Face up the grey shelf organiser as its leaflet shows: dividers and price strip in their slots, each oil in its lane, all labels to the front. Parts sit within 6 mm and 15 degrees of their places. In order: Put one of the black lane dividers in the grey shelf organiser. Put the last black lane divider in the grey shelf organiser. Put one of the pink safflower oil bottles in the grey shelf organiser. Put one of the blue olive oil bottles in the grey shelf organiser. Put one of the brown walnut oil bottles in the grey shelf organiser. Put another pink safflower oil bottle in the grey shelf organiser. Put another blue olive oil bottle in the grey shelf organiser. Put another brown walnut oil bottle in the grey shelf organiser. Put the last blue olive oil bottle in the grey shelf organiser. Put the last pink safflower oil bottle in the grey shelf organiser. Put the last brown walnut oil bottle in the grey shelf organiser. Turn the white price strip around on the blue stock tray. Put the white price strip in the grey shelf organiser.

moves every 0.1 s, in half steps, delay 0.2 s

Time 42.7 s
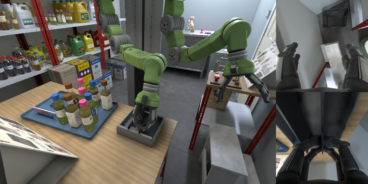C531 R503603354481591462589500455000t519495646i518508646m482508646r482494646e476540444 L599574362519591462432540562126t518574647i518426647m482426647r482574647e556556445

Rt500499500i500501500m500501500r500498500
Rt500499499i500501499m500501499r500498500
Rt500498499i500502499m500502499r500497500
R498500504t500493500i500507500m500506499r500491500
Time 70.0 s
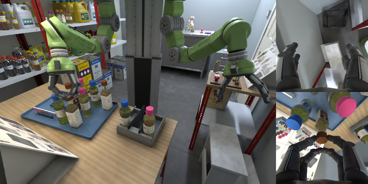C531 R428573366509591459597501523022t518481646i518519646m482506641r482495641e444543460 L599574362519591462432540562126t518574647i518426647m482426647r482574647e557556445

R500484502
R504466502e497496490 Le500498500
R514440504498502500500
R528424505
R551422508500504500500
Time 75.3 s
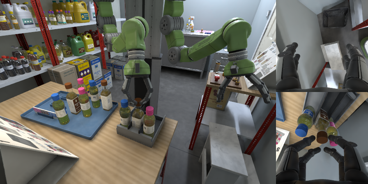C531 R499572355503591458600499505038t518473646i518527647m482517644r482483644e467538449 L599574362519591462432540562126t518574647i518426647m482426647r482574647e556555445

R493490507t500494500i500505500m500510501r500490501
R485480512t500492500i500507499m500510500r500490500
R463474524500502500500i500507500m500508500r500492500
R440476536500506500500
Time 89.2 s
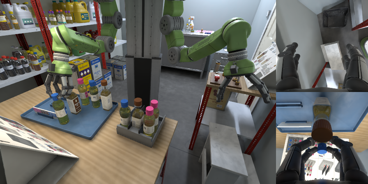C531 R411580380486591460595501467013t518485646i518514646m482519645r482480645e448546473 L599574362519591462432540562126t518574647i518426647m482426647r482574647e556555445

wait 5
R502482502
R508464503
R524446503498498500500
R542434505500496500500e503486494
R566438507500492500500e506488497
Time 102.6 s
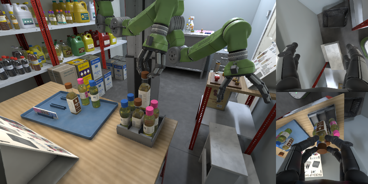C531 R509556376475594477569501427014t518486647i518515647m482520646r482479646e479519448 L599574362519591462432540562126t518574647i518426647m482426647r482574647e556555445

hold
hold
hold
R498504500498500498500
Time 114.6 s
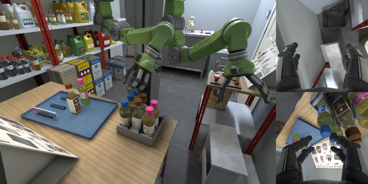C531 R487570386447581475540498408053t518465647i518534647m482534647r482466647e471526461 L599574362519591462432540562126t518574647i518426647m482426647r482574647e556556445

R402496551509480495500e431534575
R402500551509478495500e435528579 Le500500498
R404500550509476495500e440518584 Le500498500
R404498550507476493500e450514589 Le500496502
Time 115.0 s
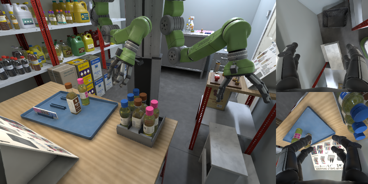C531 R468569396455585472553500415054t518465647i518535647m482535647r482465647e456532477 L599574362519591462432540562126t518574647i518426647m482426647r482574647e557556445

R402500551507476495500e464522587 Le500496502
R402500551507476495500
R404504550505476494500
R406506550504480496500
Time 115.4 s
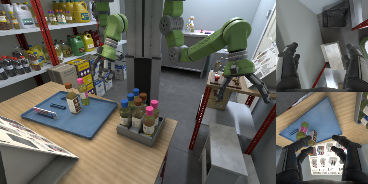C531 R448569405466589469568501426054t518465647i518535647m482535647r482465647e448535495 L599574362519591462432540562126t518574647i518426647m482426647r482574647e556555445

R416508545502484498500
R427510538502488498500
R447514528502492500500
R466516518
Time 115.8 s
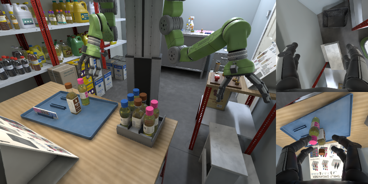C531 R431571414473590467576499436054t518465647i518535647m482535647r482465647e454536509 L599574362519591462432540562126t518574647i518426647m482426647r482574647e556555445

R483512510
hold
hold
hold
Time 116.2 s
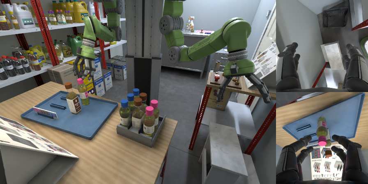C531 R426573417473591467577500437054t518465647i518535647m482535647r482465647e457536510 L599574362519591462432540562126t518574647i518426647m482426647r482574647e556555445

R500514500t500505500i500495500m500495500r500505500e500510500
R502528500
R502534500t500505500i500495500m500495500r500505500
R500530502t500505500i500495500m500495500r500505500
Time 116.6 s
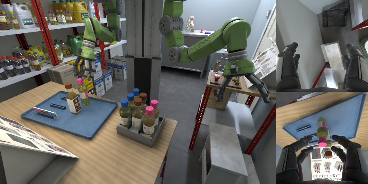C531 R426576417473591467577500437048t518468647i518532647m482532647r482468647e457538511 L599574362519591462432540562126t518574647i518426647m482426647r482574647e557556445

R498518502t500506498i500491498m500491498r500509498
Rt500502500i500498500m500498500r500502500
Rt500506499i500492498m500492498r500508498
Rt500499501i500502501m500502501r500498501
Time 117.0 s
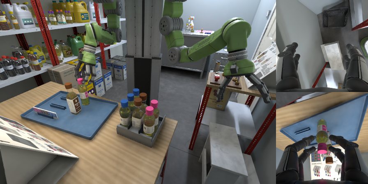C531 R426580417473591467577500437035t518474646i518525646m482525646r482475646e457539511 L599574362519591462432540562126t518574647i518426647m482426647r482574647e557556445

Rt500507501i500493501m500493501r500507501
Rt500509500m500488496r500512496
R500500502t500509500i500493500m500487496r500513496
Ri500494500m500487496r500513496
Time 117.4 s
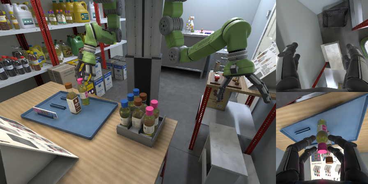C531 R426580417473590467577500437024t518480647i518521647m482520646r482480646e457539511 L599574362519591462432540562126t518574647i518426647m482426647r482574647e557556445

Rm500487495r500513495
hold
hold
hold
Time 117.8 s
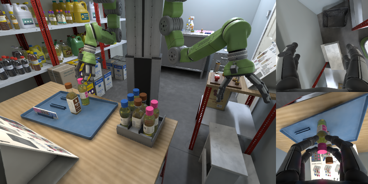C531 R426580417473591467577500437014t518485647i518515647m482520645r482481645e457539511 L599574362519591462432540562126t518574647i518426647m482426647r482574647e557556445

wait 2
R500484500e498502496
R504466500e497506492
R514442502498494500500e491512487 Le500500498
R528426503500488500500e486510482
R552422502500484500500e476510479 Le500498500
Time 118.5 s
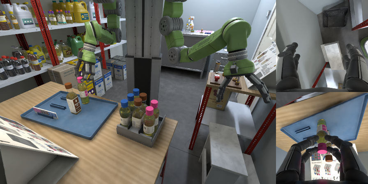C531 R427576417473590467578500437014t518485647i518515647m482520645r482481645e456540510 L599574362519591462432540562126t518574647i518426647m482426647r482574647e557556445

R572432500500480498500e467508474
R589448500500476498500e463514470 Le500498500
R597464499502472500500e463508472
R603480497502470500500e467498472
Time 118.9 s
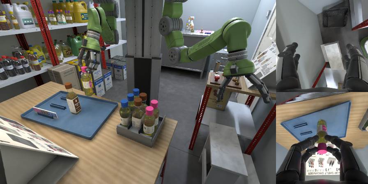C531 R439561416477590463585500447014t518485647i518515647m482520645r482481645e450542506 L599574362519591462432540562126t518574647i518426647m482426647r482574647e557556445

R605490496502468498500e473496469
R607496494500466498500
R608498492500464498500
R606500490500464498500
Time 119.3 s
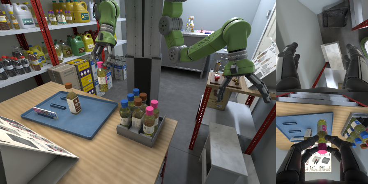C531 R461557415485590460594501467014t518485647i518515647m482520645r482481645e445542499 L599574362519591462432540562126t518574647i518426647m482426647r482574647e556555445

R606498486500464498500
R605498481500464498500
R603498475500464498500
R600498467500464498500
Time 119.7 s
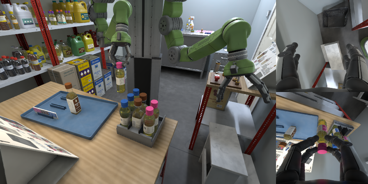C531 R483557412495590458600501491014t518485647i518515647m482520645r482481645e448542489 L599574362519591462432540562126t518574647i518426647m482426647r482574647e556555445

R595498458500466498500
R587500445500468498500
R576500430498470498500
R563502419498472498500
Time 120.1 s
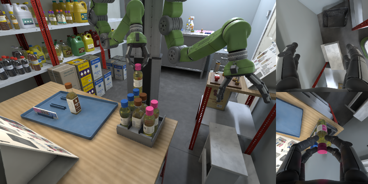C531 R503557404505591459599501515014t518485647i518515647m482520645r482481645e458542476 L599574362519591462432540562126t518574647i518426647m482426647r482574647e556555445

R550504413498476498500
R535508417498480498500
R526510428498486498500
R515514451498492498500
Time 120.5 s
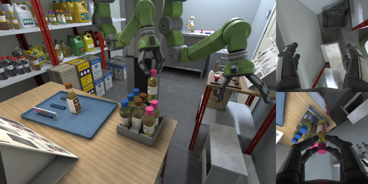C531 R516558387513591461594501533014t518485647i518515647m482520645r482481645e468541462 L599574362519591462432540562126t518574647i518426647m482426647r482574647e556555445

R509516473
R503510490
hold
hold
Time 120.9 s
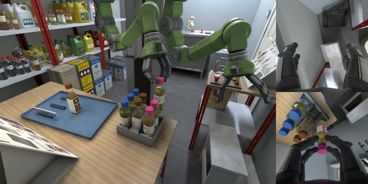C531 R520562377515591462593500538014t518485647i518515647m482520645r482481645e470541457 L599574362519591462432540562126t518574647i518426647m482426647r482574647e556555446

hold
R498504504
R498510504
R496518502
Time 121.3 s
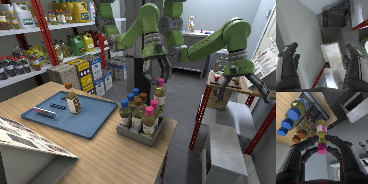C531 R520562377516591461593500538014t518485647i518515647m482520645r482481645e470541458 L599574362519591462432540562126t518574647i518426647m482426647r482574647e556555445

R496522500
R494526495500500500500
R492532495
R492536497
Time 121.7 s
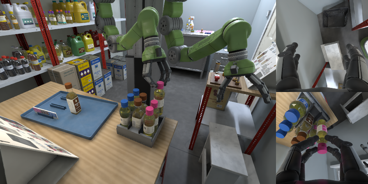C531 R519567377516591461593500538014t518485647i518515647m482520645r482481645e469543458 L599574362519591462432540562126t518574647i518426647m482426647r482574647e556555445

R494536499
R498534502
R498530502
R500524504
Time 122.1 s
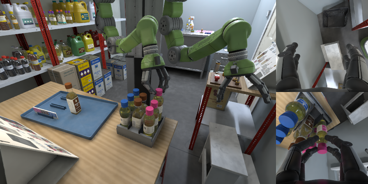C531 R518574375516591461593500538014t518485647i518515647m482520645r482481645e468545460 L599574362519591462432540562126t518574647i518426647m482426647r482574647e556555445

R498516504
hold
R498500502
hold
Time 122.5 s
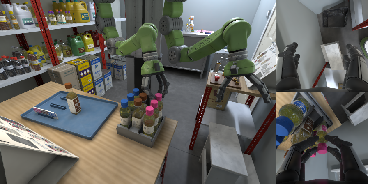C531 R518579376516591461593500538014t518485647i518515647m482520645r482481645e467546461 L599574362519591462432540562126t518574647i518426647m482426647r482574647e556555445

hold
Rt500492500i500507500m500508500r500492500
Rr500493500
Ri500507500m500507499r500493499
Rm500505500r500493500
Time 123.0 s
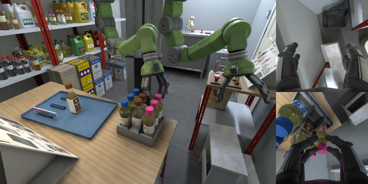C531 R518579375516591461593500538024t518479647i518519647m482524645r482477645e467546461 L599574362519591462432540562126t518574647i518426647m482426647r482574647e556555445

Rm500501500r500495500
Rm500499501r500497501
Rr500500502
Rr500504502
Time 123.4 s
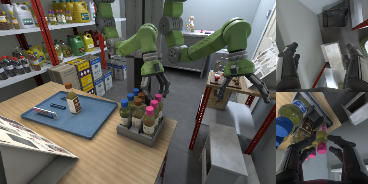C531 R518579375516591461593500538030t518477647i518523647m482527645r482471645e467546461 L599574362519591462432540562126t518574647i518426647m482426647r482574647e556555445

Rm500499500r500507501
Rr500509499
Rr500503499
Rr500499499
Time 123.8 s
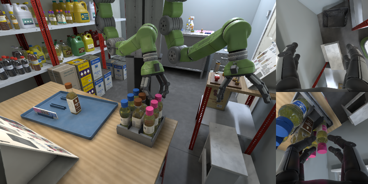C531 R518579375516591461593500538030t518477647i518523647m482526646r482477646e467546461 L599574362519591462432540562126t518574647i518426647m482426647r482574647e556555445

R498496502t500497500i500503500m500500501r500495501
R498484504t500491500i500509500m500506501r500489501
R494468503502500500500t500489500i500512500m500509501r500488501
R479446506502506500500e503488490
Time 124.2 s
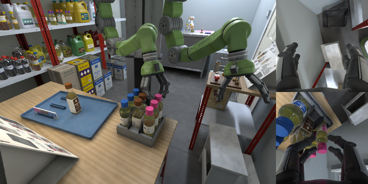C531 R518578375516591461593500538036t518474647i518526647m482527646r482474647e467546461 L599574362519591462432540562126t518574647i518426647m482426647r482574647e556555445

R461434510504516500500e501488488
R438436513504524502500e492484497
R418446515506530503500 Le502504498
R407462518506536503500
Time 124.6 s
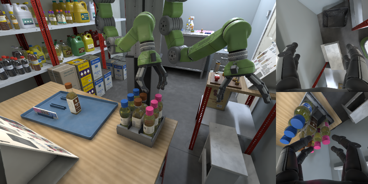C531 R511566377512592462596500529053t518466647i518535647m482535647r482465647e467544460 L599574362519591462432540562126t518574647i518426647m482426647r482574647e556555446

R407478518506538503500
R412486516504538504500
R416492517504538504500
R418496517502538504500
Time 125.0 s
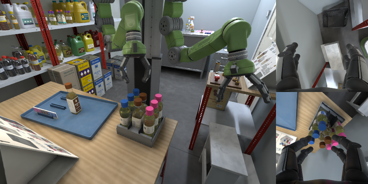C531 R492561380501593463600500503053t518466647i518535647m482535647r482465647e462542463 L599574362519591462432540562126t518574647i518426647m482426647r482574647e556555445

R420498515502538504500
R422500515499538506500
R424500514499538506500
R424500516498538504500
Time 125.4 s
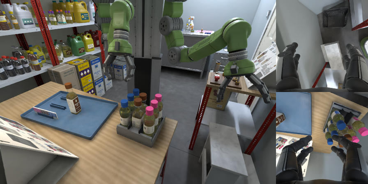C531 R475560383489593465597503476053t518466647i518535647m482535647r482465647e458541467 L599574362519591462432540562126t518574647i518426647m482426647r482574647e556555445

R424500516496538504500
R424498516495538506500
R424498514495538506500
R422500515493536505500
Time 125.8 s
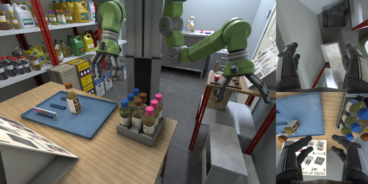C531 R459560386477592468587504451053t518466647i518535647m482535647r482465647e455541471 L599574362519591462432540562126t518574647i518426647m482426647r482574647e556555445

R420500515491536505500
R416500517491536507500
R411502518491536507500
R405504520491536507500
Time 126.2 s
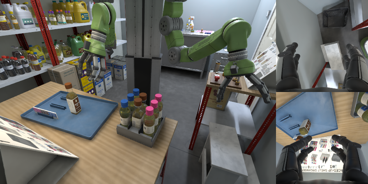C531 R442560388466589470571504429053t518466647i518535647m482535647r482465647e453542474 L599574362519591462432540562126t518574647i518426647m482426647r482574647e556555445

R401506517489532507500
R410510516491526505500e493522507 Le500498500
R424514516493520505500
R446518512496512504500
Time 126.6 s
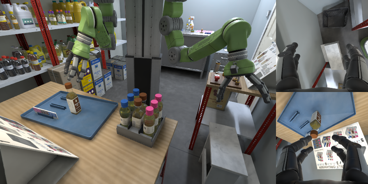C531 R422562392456586474553501415053t518466647i518535647m482535647r482465647e452544476 L599574362519591462432540562126t518574647i518426647m482426647r482574647e556555445

R467518506
R485510504
hold
hold
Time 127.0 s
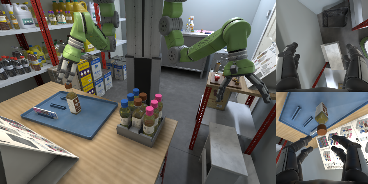C531 R414565393454585475548500412053t518466647i518535647m482535647r482465647e451547477 L599574362519591462432540562126t518574647i518426647m482426647r482574647e556555445

hold
hold
R500514500t500503500i500497500m500497500r500503500
R500530500t500509500i500491500m500491500r500509500
R500536500t500512500i500488500m500488500r500512500
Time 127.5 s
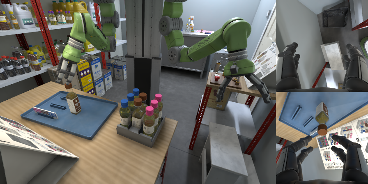C531 R414565393454585475548500412053t518466647i518535647m482535647r482465647e451547478 L599574362519591462432540562126t518574647i518426647m482426647r482574647e556555445

R500530502t500512500i500487500m500487500r500513500
R500518502t500512500i500487500m500487500r500513500
Rt500511500i500487500m500487500r500513500
Rt500506498i500491497m500492497r500508497
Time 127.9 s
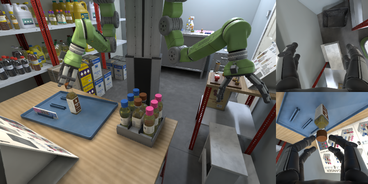C531 R414572393454585475548500412028t518479647i518523647m482522647r482478647e452548479 L599574362519591462432540562126t518574647i518426647m482426647r482574647e556555445

Rt500514493i500477489m500483491r500516491
Rt500522488i500466481m500475485r500524485
Rt500523488
Rt500526488i500465482m500481490r500519490
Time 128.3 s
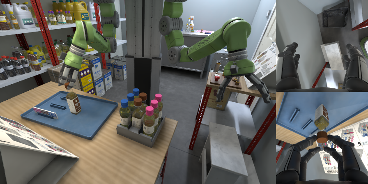C531 R414572393454585475548500412023t518481647i518520647m482506642r482493642e452548479 L599574362519591462432540562126t518574647i518426647m482426647r482574647e556555445

hold
Rm500482490
hold
hold
R502484502
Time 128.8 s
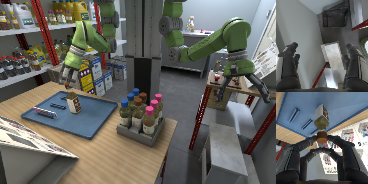C531 R414572393454585475548500412022t518481646i518520647m482505641r482495641e452548479 L599574362519591462432540562126t518574647i518426647m482426647r482574647e556555445

R504466504
R516440504498494500500
R531424508500486500500
R555422510500478500500
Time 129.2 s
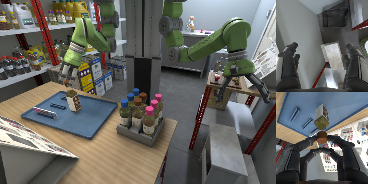C531 R415566393454585474549500413022t518481646i518520647m482505641r482495641e451547479 L599574362519591462432540562126t518574647i518426647m482426647r482574647e556555445

R575432512500472500500
R589448514500466500500
R597466515500464500500
R597480515500462500500
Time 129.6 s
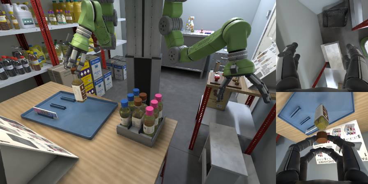C531 R430552395459584465565500424022t518481646i518520647m482505641r482495641e452543480 L599574362519591462432540562126t518574647i518426647m482426647r482574647e556555445

R595490515502462498500
R593494514502462498500e497504512 Le500498500
R591498512500460498500
R589500512500460498500
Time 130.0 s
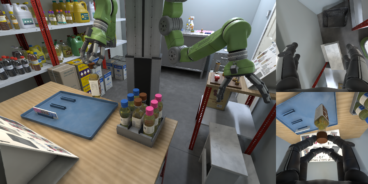C531 R450549397470584456583501444022t518481646i518520647m482505641r482495641e452542484 L599574362519591462432540562126t518574647i518426647m482426647r482574647e556555445

R589500512500462498500
R587498512500462498500
R587498510500460498500
R590500506502460498500
